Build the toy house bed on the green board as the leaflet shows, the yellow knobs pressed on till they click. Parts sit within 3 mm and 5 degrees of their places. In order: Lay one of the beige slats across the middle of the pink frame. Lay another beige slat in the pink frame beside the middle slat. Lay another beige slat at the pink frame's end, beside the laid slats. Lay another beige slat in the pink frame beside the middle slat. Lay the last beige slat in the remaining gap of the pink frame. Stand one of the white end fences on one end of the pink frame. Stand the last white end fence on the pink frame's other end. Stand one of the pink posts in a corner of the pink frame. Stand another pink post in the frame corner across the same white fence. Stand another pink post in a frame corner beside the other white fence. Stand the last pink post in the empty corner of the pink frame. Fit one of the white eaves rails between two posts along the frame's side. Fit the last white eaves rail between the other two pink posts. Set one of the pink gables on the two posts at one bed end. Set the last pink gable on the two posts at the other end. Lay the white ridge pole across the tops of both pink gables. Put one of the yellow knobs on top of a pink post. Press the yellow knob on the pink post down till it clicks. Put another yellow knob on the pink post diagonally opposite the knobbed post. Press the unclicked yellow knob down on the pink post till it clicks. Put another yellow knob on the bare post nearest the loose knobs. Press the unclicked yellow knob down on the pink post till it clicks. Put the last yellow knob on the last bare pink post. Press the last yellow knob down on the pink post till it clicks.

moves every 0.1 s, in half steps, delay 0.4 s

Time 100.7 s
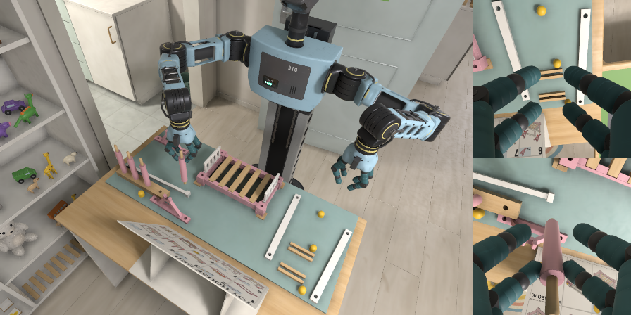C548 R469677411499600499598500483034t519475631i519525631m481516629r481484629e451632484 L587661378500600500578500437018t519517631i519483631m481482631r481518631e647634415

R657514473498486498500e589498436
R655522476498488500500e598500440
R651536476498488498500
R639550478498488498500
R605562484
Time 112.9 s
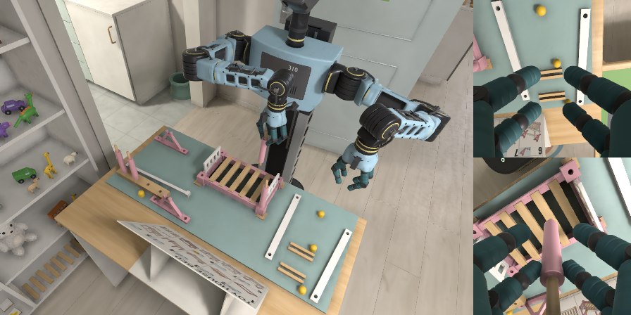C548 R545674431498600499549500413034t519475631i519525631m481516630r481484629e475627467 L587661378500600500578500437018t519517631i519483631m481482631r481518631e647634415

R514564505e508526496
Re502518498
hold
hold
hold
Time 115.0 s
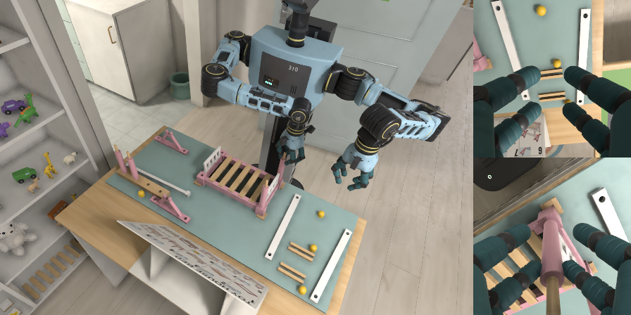C548 R556698430500600498549498413034t519475631i519525631m481516630r481484629e486637462 L587661378500600500578500437018t519517631i519483631m481482631r481518631e647634415

Rt500498501i500502500m500511500r500489500
Rm500510499r500490499
Rm500509498
Rm500511499r500490500
Rm500505501r500496501
Rm500502502r500498502
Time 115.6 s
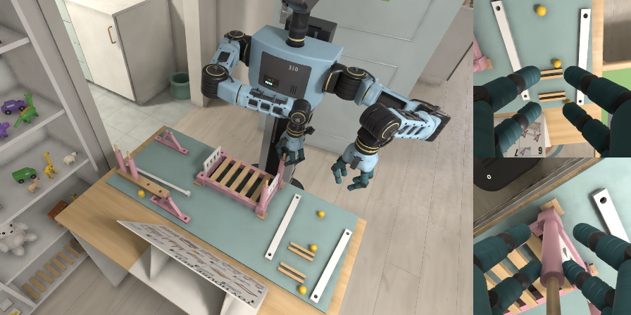C548 R556699430500600498549498413036t519473631i519526631m481521629r481479629e486638462 L587661378500600500578500437018t519517631i519483631m481482631r481518631e647634415

Rm500499502r500501502
hold
Rm500499501
hold
hold
hold
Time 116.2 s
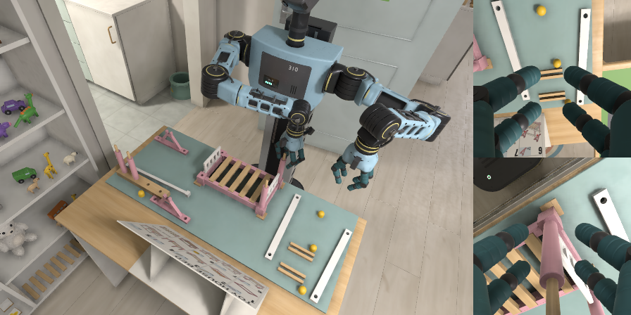C548 R556699430500600498549498413038t519473632i519527631m481528631r481473631e486638462 L587661378500600500578500437018t519517631i519483631m481482631r481518631e647634415

hold
R498498504
hold
hold
R498500504
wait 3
R498468502t500503499i500497500m500497500r500503500
R494434502t500508498i500490498m500490498r500510498e498464502
R478394503t500504499i500496499m500496499r500504499
R454374504t500499500i500501500m500500501r500499500
R414384504i500504501m500503501r500496501
R378412505m500503501
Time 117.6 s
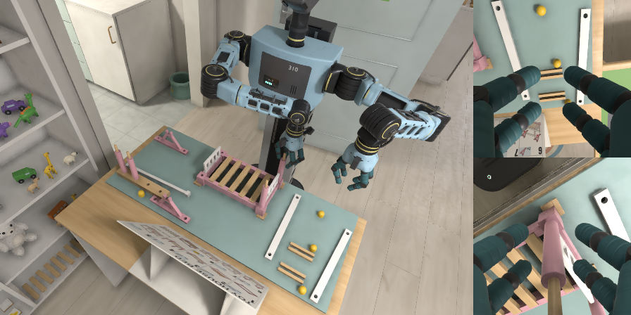C548 R556697430500600498549498413036t519474631i519526631m481526631r481474631e485636462 L587661378500600500578500437018t519517631i519483631m481482631r481518631e647634415

R348450504502500500500
R334480503
R330498503e391510579
R328508505e401512584
R328510505e412514588
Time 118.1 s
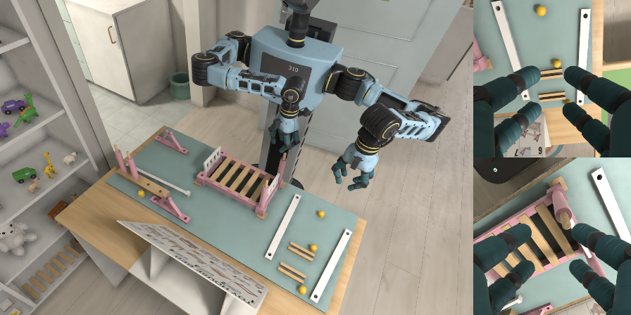C548 R541676431501600497550497413033t519475631i519525631m481524631r481475631e471628469 L587661378500600500578500437018t519517631i519483631m481482631r481518631e647634415

R328510505e424518587
R326510505502500502500e437514583
R326510505
R326512505
R326512505
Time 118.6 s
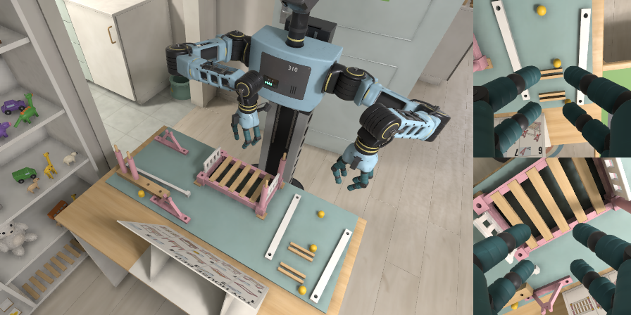C548 R504676430502600498550497413034t519475631i519525631m481525631r481475631e450631486 L587661378500600500578500437018t519517631i519483631m481482631r481518631e647634415

R326512505502500504500
R326510505
R326510505e487502535
R328512505e493500520
R328514505e496500510 Le494500496
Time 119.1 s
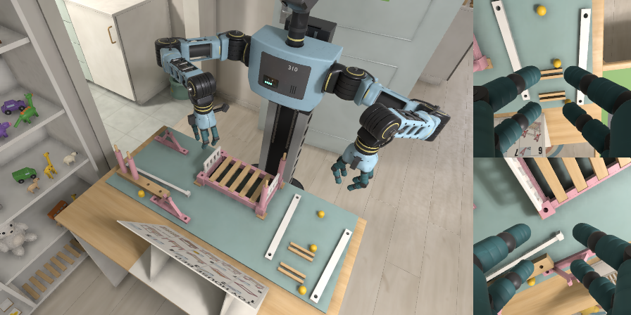C548 R468678430502600499550498413034t519475631i519525631m481525631r481475631e440634501 L587661378500600500578500437018t519517631i519483631m481482631r481518631e648634415

R330520505
R338540505
R354566506
R394584506
R434588505500500504500
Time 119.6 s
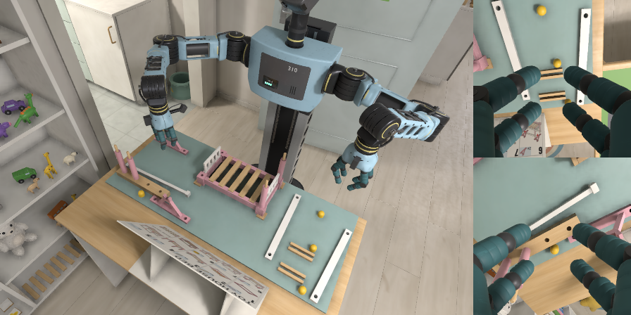C548 R434680430502600500550499413034t519475631i519525631m481525631r481475631e438634506 L587660378500600500578500437018t519517631i519483631m481482631r481518631e647634415

R470566503
hold
R498514504
hold
hold
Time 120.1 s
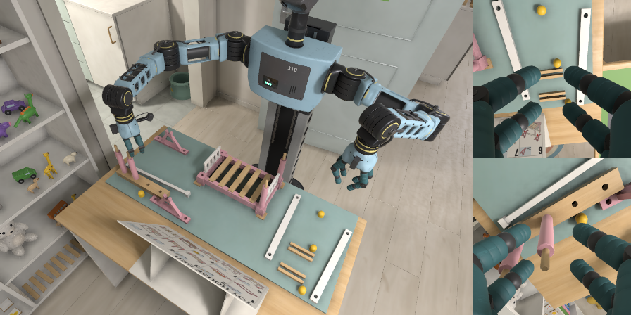C548 R413693430502600500550499413034t519475631i519525631m481525631r481475631e440640502 L586661378500600500578500437018t519517631i519483631m481482631r481518631e647634415

hold
hold
hold
R502498502
hold
hold
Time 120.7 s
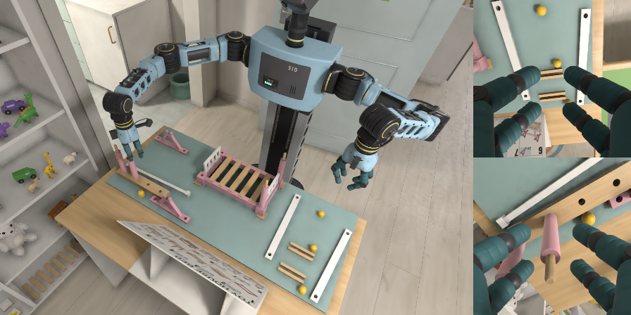C548 R413696430500600500550500413034t519475631i519525631m481525631r481475631e440641502 L587660378500600500578500437018t519517631i519483631m481482631r481518631e647634415

R502516504
R504532504
R504540506
R502534504
R500524504500500502500
R500516502
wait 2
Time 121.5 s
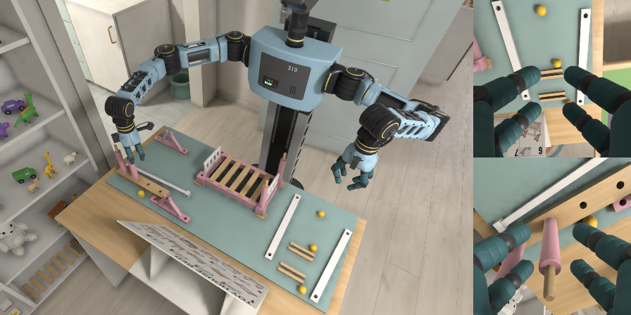C548 R413702430501600500550500413034t519475631i519525631m481525631r481475631e440643502 L587660378500600500578500437018t519517631i519483631m481482631r481518631e647634415

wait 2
Rm500491501r500509501
Rm500481494r500518494
Rr500518494
Rm500482493r500518493
Rm500482492r500518492
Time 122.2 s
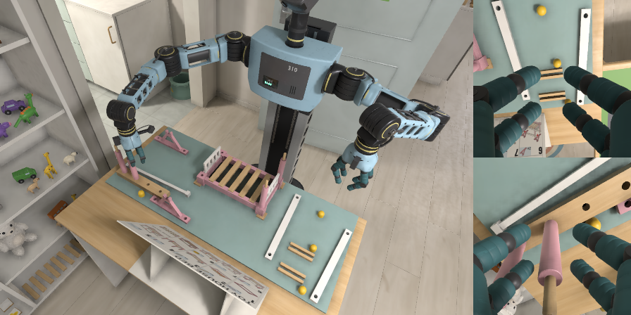C548 R413704430500600500550500413034t519475631i519525631m481524631r481476631e440644502 L587660378500600500578500437018t519517631i519483631m481482631r481518631e647634415

hold
hold
hold
hold
R502466504e500484500
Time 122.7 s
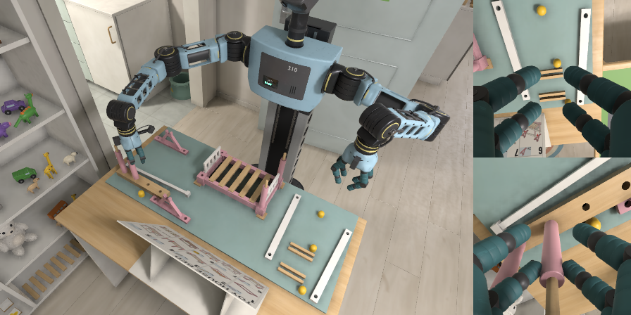C548 R413704430500600500550500413034t519475631i519525631m481516630r481484629e440644502 L587660378500600500578500437018t519517631i519483631m481482631r481518631e647634415

R508434504e496466500
R532398503
R566386503
R608400501
R640426502
R660454503500502498500
R670470503
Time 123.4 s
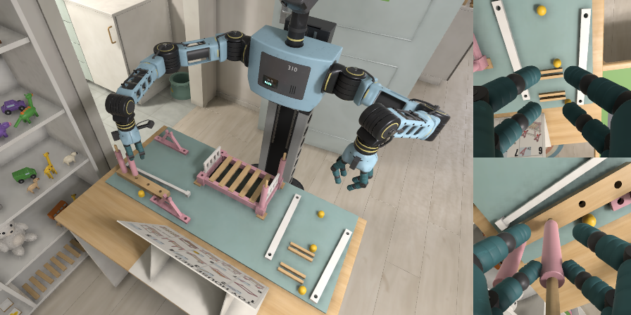C548 R415693430499600500550500413034t519475631i519525631m481516630r481484629e439638504 L587661378500600500578500437018t519517631i519483631m481482631r481518631e647634415

R672480503e505490486
R672490503
R668510505
R658534503500500498500
R620560503
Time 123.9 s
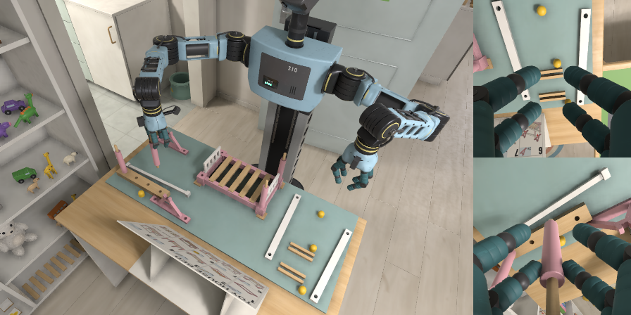C548 R444680430499600499549500413034t519475631i519525631m481516630r481484629e438635506 L587660378500600500578500437018t519517631i519483631m481482631r481518631e647634415

R576574503
R538560504
hold
hold
R500502504498500498500
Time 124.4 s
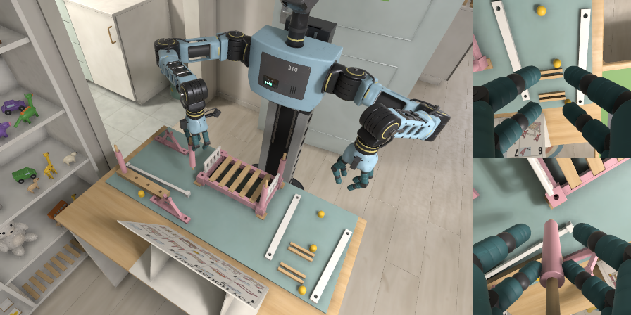C548 R475686431498600499549500413034t519475631i519525631m481516630r481484629e441637499 L587661378500600500578500437018t519517631i519483631m481482631r481518631e647634415

R500498502
hold
R500500504
R502504510
R505506514498500500500
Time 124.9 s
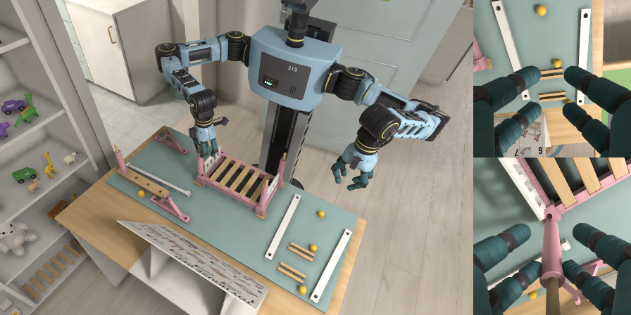C548 R478692431500600499549499413034t519475631i519525631m481516630r481484629e441639499 L587661378500600500578500437018t519517631i519483631m481482631r481518631e647634415

R504506512
R502510508
R502514504
R500520504
R500524502e500506500
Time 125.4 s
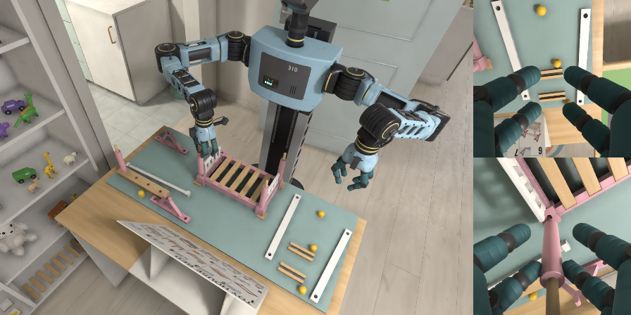C548 R479693432500600498549498413034t519475631i519525631m481516630r481484629e441639500 L587661378500600500578500437018t519517631i519483631m481482631r481518631e647634415

R500526502e500506500
R500524502e500504500
R500518502
hold
hold
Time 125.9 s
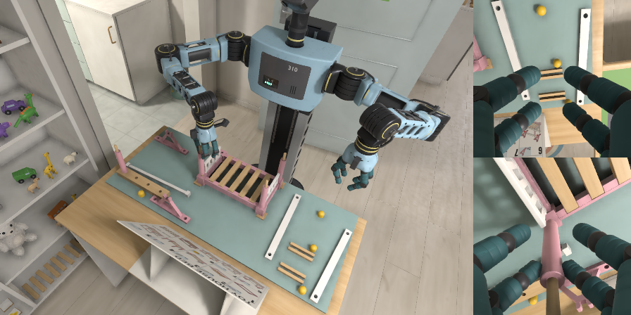C548 R479696432500600498549498413034t519475631i519525631m481516630r481484629e441641500 L587661378500600500578500437018t519517631i519483631m481482631r481518631e647634415

hold
R500500504
hold
Rt500498500i500502500m500502499r500497499
R500500502m500510499r500489499
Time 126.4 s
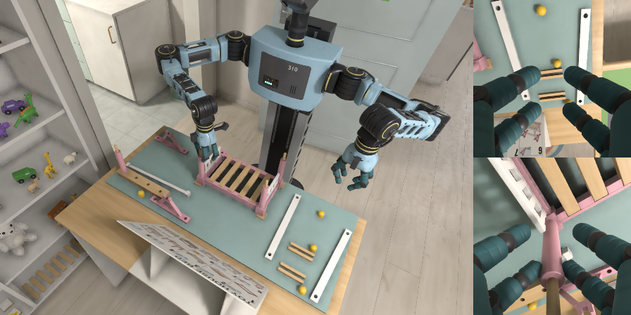C548 R479699432500600498549498413034t519475631i519525631m481516630r481484629e441641500 L587661378500600500578500437018t519517631i519483631m481482631r481518631e648634415

Rm500509498r500490499
Rm500510499r500489499
Rm500508501r500494501
Rm500504502r500498502
Rm500501502
Rm500499502r500502502
hold
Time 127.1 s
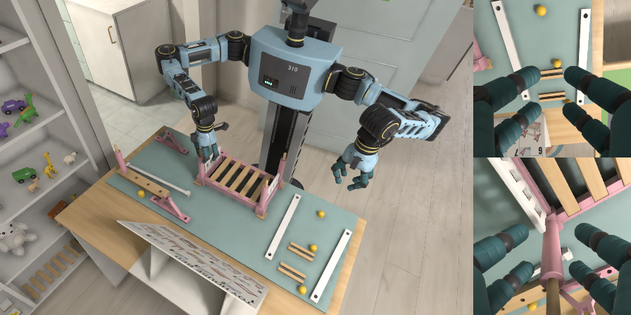C548 R479699432500600498549498413037t519473631i519527631m481525628r481473628e441641500 L587661378500600500578500437018t519517631i519483631m481482631r481518631e648634415

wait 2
R500470502
R498438504t500505499i500491498m500491498r500508498
R488400504t500502500i500498500m500498500r500502500
R470380505t500507498i500489497m500489497r500511497
R430388509t500499501i500503501m500502501r500498501
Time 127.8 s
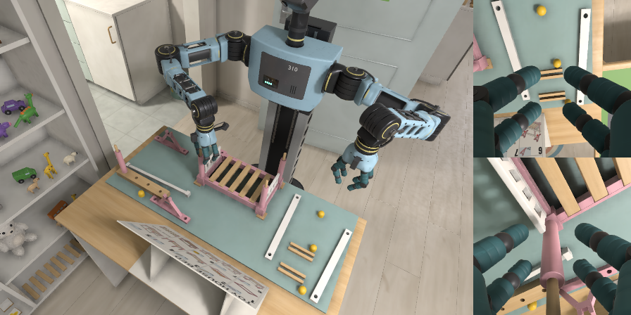C548 R479699432500600498549498413038t519473631i519527631m481527631r481473631e441641500 L587661378500600500578500437018t519517631i519483631m481482631r481518631e648634415

R390414511502500500500i500503501
R358448514e486480545
R343472517e486490547
R337490517e490494536
R337500517
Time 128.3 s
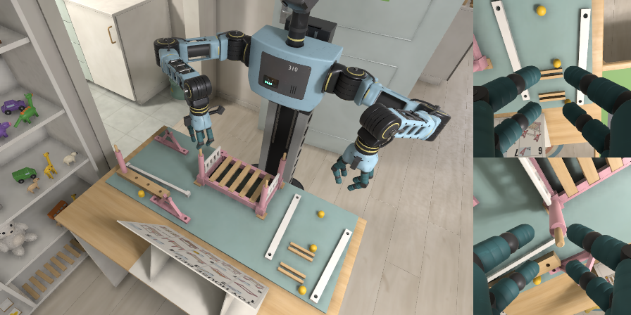C548 R467677433500600498549498413032t519476631i519523631m481523631r481477631e439634504 L587661378500600500578500437018t519517631i519483631m481482631r481518631e648634415

R337510517502500502500
R337516517
R337526517
R341538517
R353558516
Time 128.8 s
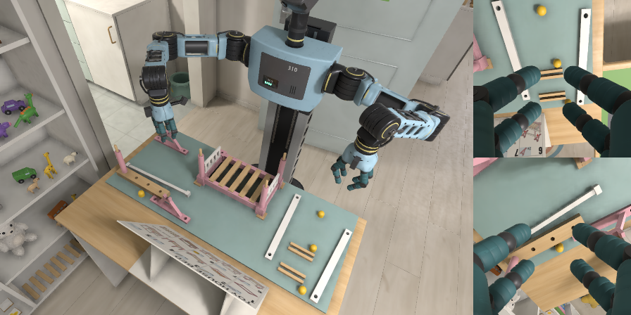C548 R438675435501600498549498413034t519475631i519525631m481525631r481475631e437633511 L587660378500600500578500437018t519517631i519483631m481482631r481518631e647634415

R369578516500498504500
R408590512e510526460
R446588508e507526472
R478562505500500504500
hold
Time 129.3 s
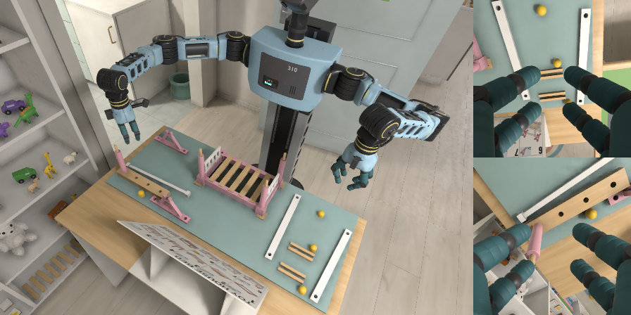C548 R404686437502600499550498413034t519475631i519525631m481525631r481475631e438636507 L587660378500600500578500437018t519517631i519483631m481482631r481518631e647634415

hold
hold
hold
R502520504
R502536506500500502500
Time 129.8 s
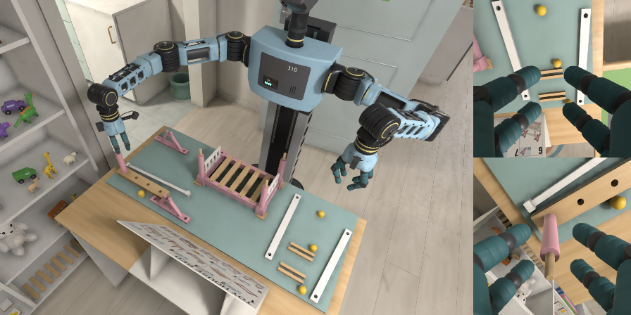C548 R399695438501600500550499413034t519475631i519525631m481525631r481475631e439640504 L587660378500600500578500437018t519517631i519483631m481482631r481518631e648634415

R502544506
R502538506
R502528504
R502518504
hold
hold
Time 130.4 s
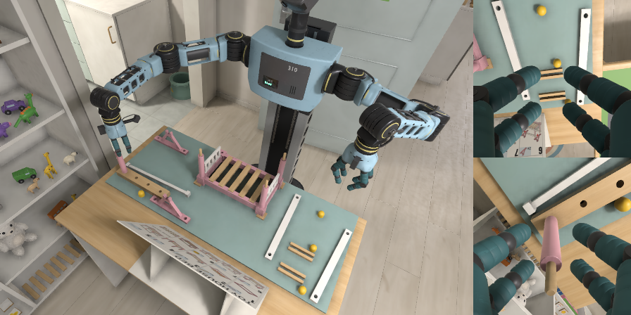C548 R399702438500600500550500413034t519475631i519525631m481525631r481475631e439642504 L587660378500600500578500437018t519517631i519483631m481482631r481518631e647634415

R502500502
hold
hold
Rm500490501r500509501
Rm500481494r500519494
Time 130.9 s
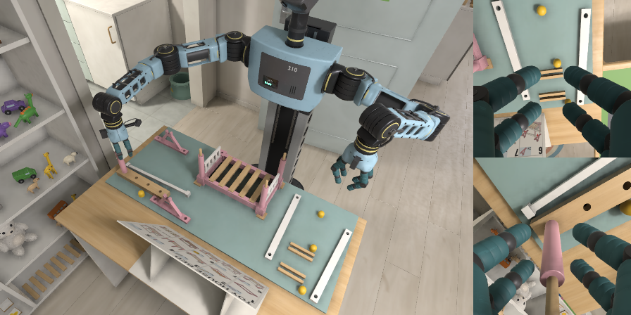C548 R399704438500600500550500413034t519475631i519525631m481525631r481475631e439643505 L587660378500600500578500437018t519517631i519483631m481482631r481518631e647634415

Rm500481494
Rm500482493r500518493
Rm500482493r500518493
Rm500482492r500518492
hold
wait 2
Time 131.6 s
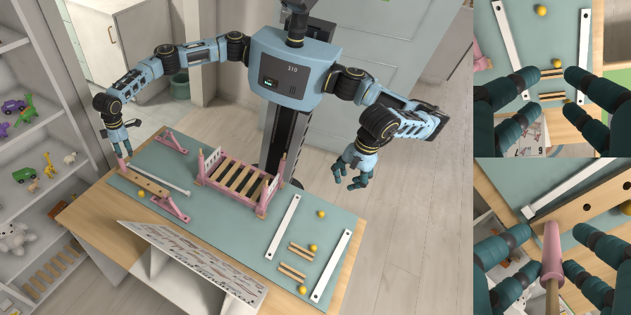C548 R399704438500600500550500413034t519475631i519525631m481516630r481484630e439643504 L587660378500600500578500437018t519517631i519483631m481482631r481518631e647634415

R502468502
R504432504
R516390505500504500500
R534366511500506500500
R567364517500510500500e490448540
R597374524500514500500
R625396533502518500500
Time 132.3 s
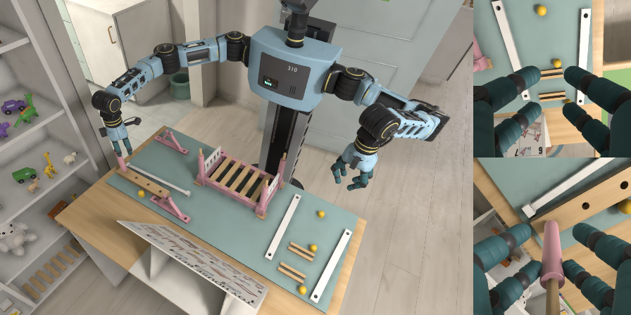C548 R400696438500600499550500413034t519475631i519525631m481516630r481484630e438640506 L586661378500600500578500437018t519517631i519483631m481482631r481518631e647634415

R642420538502522500500
R654442542502524498500
R660458541502524498500
R666472543502524496500
R668482543500524496500e499492520
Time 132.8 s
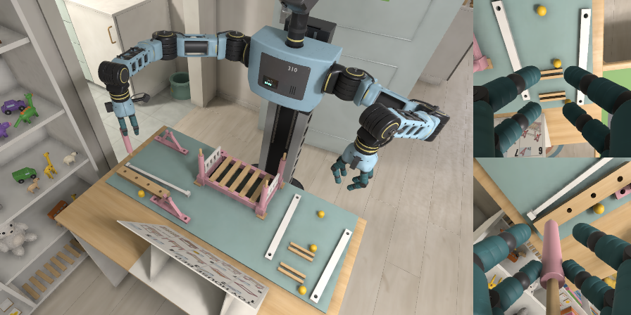C548 R419672443498600499541500409034t519475631i519525631m481516630r481484630e436632517 L587660378500600500578500437018t519517631i519483631m481482631r481518631e647634415

R668492543500526496500e500488508
R668500543500526496500
R668508543502526496500
R666518543502524496500
R662532543502524496500
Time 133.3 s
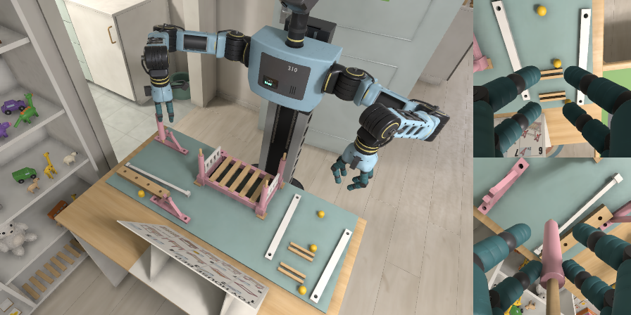C548 R449666450498600499526499403034t519475631i519525631m481516630r481484630e435631524 L587660378500600500578500437018t519517631i519483631m481482631r481518631e647634415

R656550542500524496500
R636582536500520496500e511510435
R607608530500516496500e513522439
R567616521e508536460
R535604513
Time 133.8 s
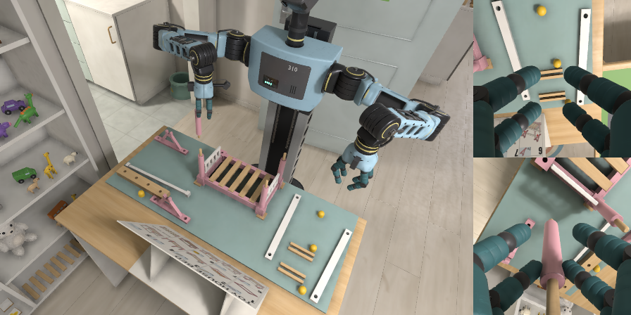C548 R482669459497600499508499400034t519475631i519525631m481516630r481484630e436629516 L587661378500600500578500437018t519517631i519483631m481482631r481518631e647634415

R512570507
R504536506
hold
hold
hold
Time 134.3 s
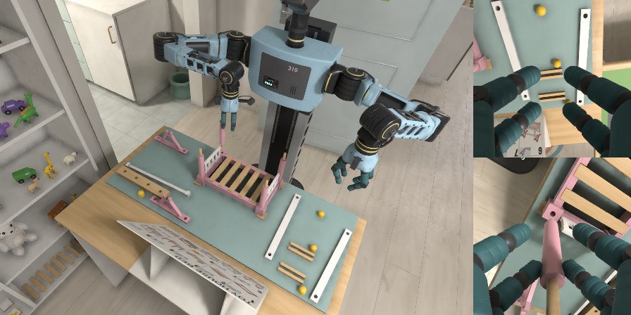C548 R499689463498600500500500400034t519475631i519525631m481516630r481484630e438635508 L587661378500600500578500437018t519517631i519483631m481482631r481518631e647634415

hold
R496502498
R494504494
R494506494
R496508496
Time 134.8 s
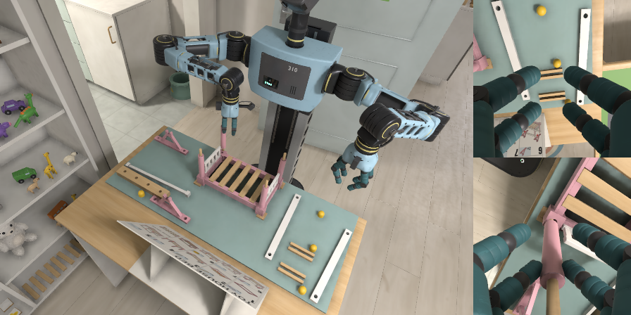C548 R499692463499600499500499400034t519475631i519525631m481516630r481484630e438636508 L587661378500600500578500437018t519517631i519483631m481482631r481518631e647634415

R498512500
R500516502
R500522502
R500524502
R500526502
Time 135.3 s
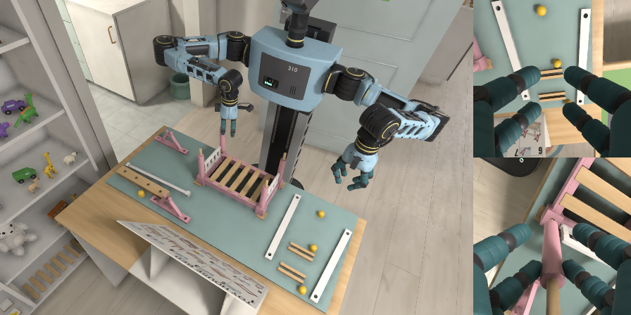C548 R499694462499600499500499400034t519475631i519525631m481516630r481484630e438636508 L587661378500600500578500437018t519517631i519483631m481482631r481518631e647634415

R500522504
R500514502
R500506502
hold
hold
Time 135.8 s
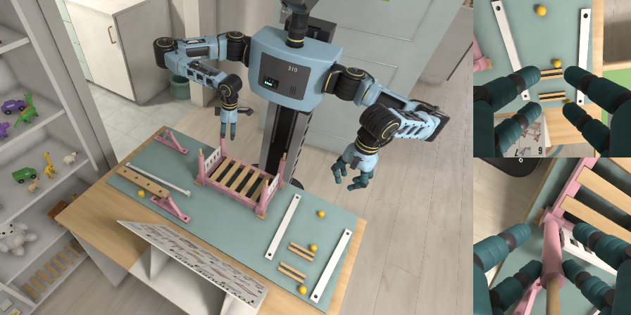C548 R499699462499600499500499400034t519475631i519525631m481516630r481484630e438639508 L587661378500600500578500437018t519517631i519483631m481482631r481518631e647634415

Rt500498500i500502500m500512500r500489500
Rm500510499r500490499
Rm500510499r500490499
Rm500510500r500489500
Rm500504501r500496501
Rr500499502
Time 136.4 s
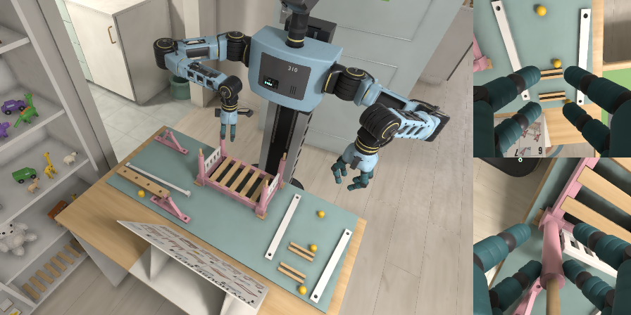C548 R499700462499600499500499400036t519474631i519526631m481521630r481479629e438639508 L587661378500600500578500437018t519517631i519483631m481482631r481518631e647634415

Rm500499501
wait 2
R496474502t500501500i500499500m500500501 L510506498t500507500i500493500m500494500r500506500
R490446504500496500500t500506499i500492498m500493499r500507499 L522520493500498500500t500508500i500492500m500493500r500507500
R470414505500486500500t500502500i500498500m500498500r500502500 L533552487
R448396508500472502500t500506498i500490498m500491498r500509498 L541586484500496500500
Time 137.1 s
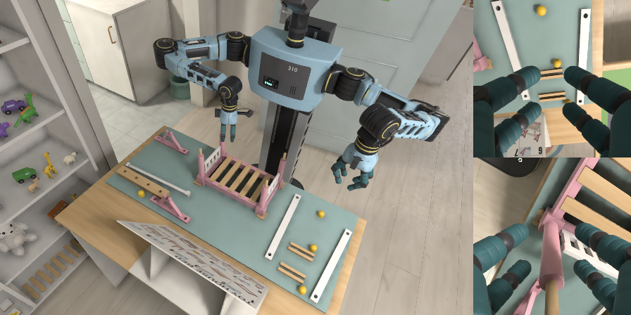C548 R499700462499600499500499400037t519473631i519527631m481527631r481473631e438639508 L587661378500600500578500437018t519517631i519483631m481482631r481518631e647634415

R416396510500456502500t500498501i500502501m500501501r500499501 L545616482
R392404513502444500500e490470591 L547634482m500499500
R374418513502434500500t500497501i500505501e494484592 L547640482498498498500
R367426516502430500500m500502500r500498500e498492588 L547642482498496498500
R363432516502428502500e501498574 L545638482
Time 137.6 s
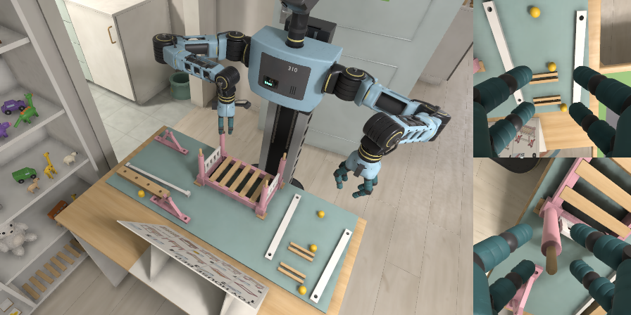C548 R491684463499600498513499401026t519478630i519520630m481522630r481479630e436634515 L593673375500600501579501439034t519525631i519475631m481476631r481524631e652637419

R363434516502428502500 L543632482
R364434514502428502500 L539628484498498500500
R367436516502430502500 L534624489
R371444515502432504500 L526614493498498500500
R379458515502436504500 L516596495
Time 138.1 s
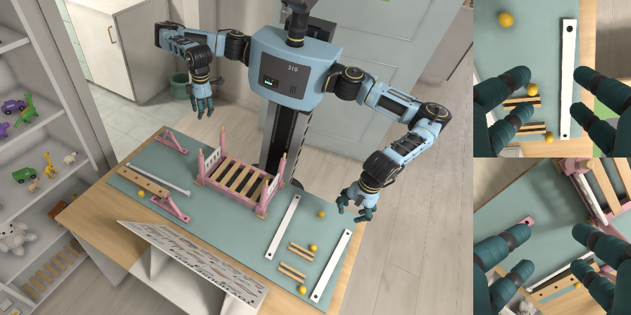C548 R465668465500600499557499418034t519475631i519525631m481525631r481475631e435632533 L602701370501600501580500440034t519525631i519475631m481475631r481525631e657640423

R398486512502446502500 L508564498
R422510511502460502500
R452520508502476502500 L502510502
R476514505500488504500
hold
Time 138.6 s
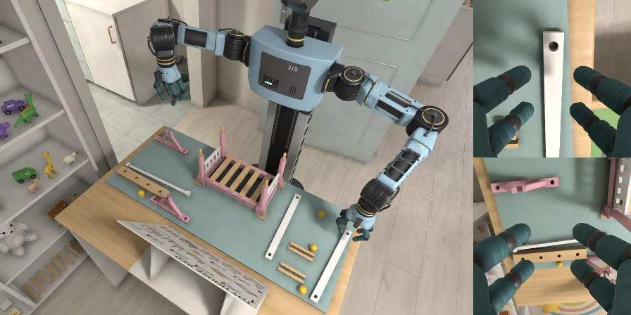C548 R441658466501600500586499450034t519475631i519525631m481525631r481475631e436632538 L607722368501600501581500441034t519525631i519475631m481475631r481525631e655644422

R500500502
hold
R502500502500500500500
L500510502
L498530504
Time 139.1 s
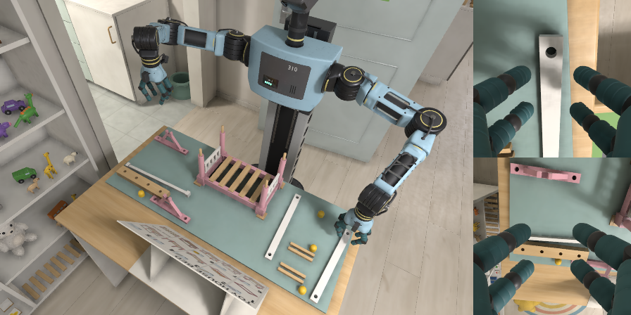C548 R433660467500600500593500463034t519475631i519525631m481525631r481475631e436632539 L607725368501600500581500441034t519525631i519475631m481475631r481525631e655644422

L498544504500500502500
L498546504
L500536502
L502526502
L502514502
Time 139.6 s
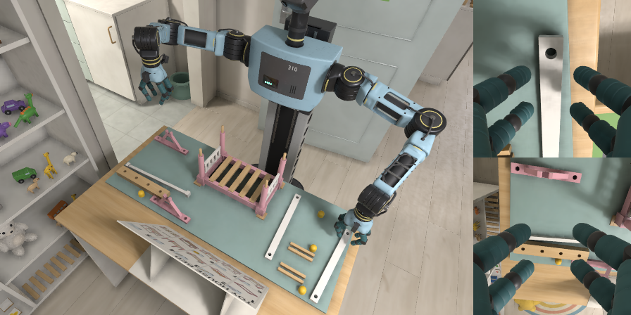C548 R433661467500600500593500463034t519475631i519525631m481525631r481475631e436632539 L607729368500600500581500441034t519525631i519475631m481475631r481525631e655645421

L500506502
hold
hold
Lt500495500i500505500m500505500r500496500
Li500509500
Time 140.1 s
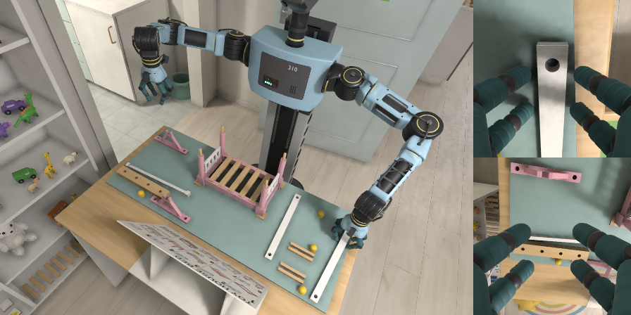C548 R433661467500600500593500463034t519475631i519525631m481525631r481475631e436632539 L607734369500600500581500441034t519525631i519475631m481475631r481525631e654647421

Li500504500r500496500
Lt500495500i500504500m500505500r500501500
Lt500495500i500504500m500505500
Lt500499500i500501500m500501500r500499500
L500496502t500495498i500508497m500507497r500490497
L498472504t500493498i500510497m500509497r500488497
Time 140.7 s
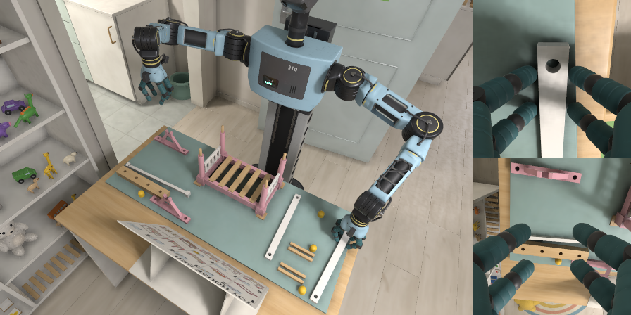C548 R433661467500600500593500463034t519475631i519525631m481525631r481475631e436632539 L607734369500600500581500441024t519521631i519480631m481479631r481522631e654647421

L494442504500502500500t500492498i500511497m500510497r500488497
L484404511500508500500t500492498i500511497m500511497
L471378517500516500500t500492497i500513496m500512496r500489497
L451366528500528500500t500491497i500514495m500514495r500487496
L431368535500538500500t500490496i500515494m500515494r500486495
